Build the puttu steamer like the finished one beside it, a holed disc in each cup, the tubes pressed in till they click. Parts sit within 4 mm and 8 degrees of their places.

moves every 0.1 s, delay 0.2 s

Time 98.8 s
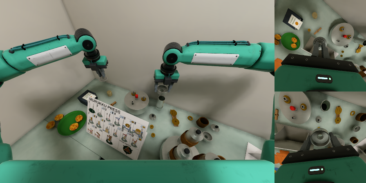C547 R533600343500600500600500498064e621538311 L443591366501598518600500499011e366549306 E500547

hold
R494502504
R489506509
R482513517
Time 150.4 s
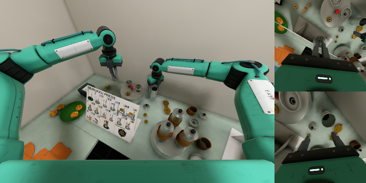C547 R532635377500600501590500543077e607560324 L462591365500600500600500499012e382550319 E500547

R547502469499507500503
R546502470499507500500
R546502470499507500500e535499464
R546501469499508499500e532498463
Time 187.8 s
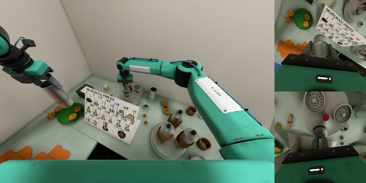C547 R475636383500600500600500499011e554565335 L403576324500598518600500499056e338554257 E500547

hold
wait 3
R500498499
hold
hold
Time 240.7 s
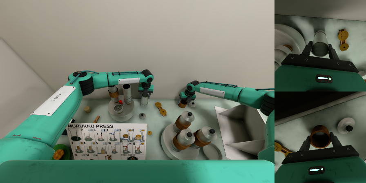C547 R601674374500600500599500489066e635574299 L512649373500600500599500489055e429576333 E500547

R499468499 L499447499e498476502
R499465499 L499444500e498473501
R499466499 L499444499500498500500e500472501
R498473498 L499445499500497500500e502472500
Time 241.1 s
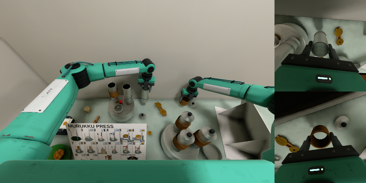C547 R601663374500600501599500489066e637570297 L512630373500600500599500489055e427568334 E500547

R496480498 L498445499500497500500e502472499
R489485496 L497445498500497500500e501473498
R480488493 L494445497500496500500e499473497
R472491491 L487448493500496500500
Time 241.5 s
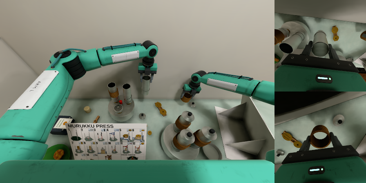C547 R599653374500600501599500489066e639565295 L512605373500600500600500493055e427554334 E500547

R467492490500499500500 L479451487500497500500
R465493489 L470459482500497500500
R465493489 L462469478500497500500
R469494490e490498512 L456480474500497500500e458491489
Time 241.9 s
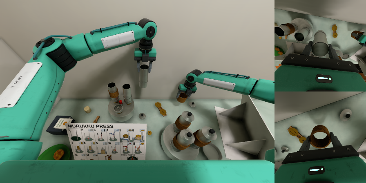C547 R587649370500600501599500489066e638564297 L505583369500600500600500498055e422543332 E500547

R474496491e490497511 L453489472500496500500e453496486
R480497493 L452498472499496500500e452502484
R487497495 L453506472499497500500
R494498497 L456516473499497500500
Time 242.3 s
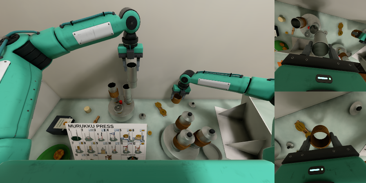C547 R575648366500600501599500489066e635563301 L487576358500600501600500504055e403538327 E500547

L459526475500496500500
R499499499 L466536479500496500500
L475544484499497500500
L484547490499497501500e483523492
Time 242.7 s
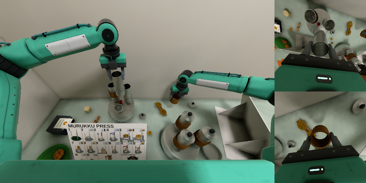C547 R572647366500600501599500489066e634563302 L468584347501600501600499509055e383543319 E500547

L492547494500497500500e492520496
L497539496500498500500
L499526498500499500500
L500513499500499500500
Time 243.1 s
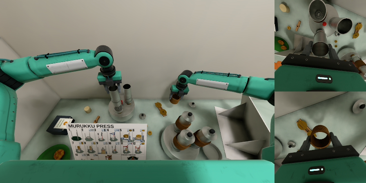C547 R572647366500600501599500489066e634563302 L462608343500600500599500514055e374556314 E500547

hold
hold
hold
hold
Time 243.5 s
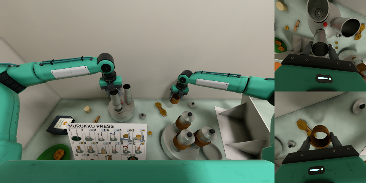C547 R572647366500600501599500489066e634563302 L462611343500600500599500515055e374558314 E500547

hold
R500500499 L500499498
hold
R500499499
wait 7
L500504499
L500509498
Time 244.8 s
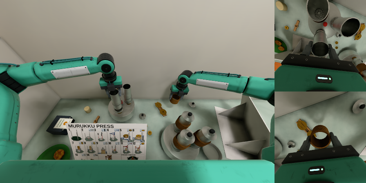C547 R572648366500600501599500489066e634563302 L462611343500600500599500515055e374558315 E500547

L500508498
L500504499
L500503499
L499504499
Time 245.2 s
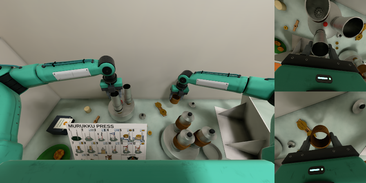C547 R572648366500600501599500489066e634563302 L462615343500600500599500515055e374559315 E500547

L499505499
L499504499
hold
L500499498
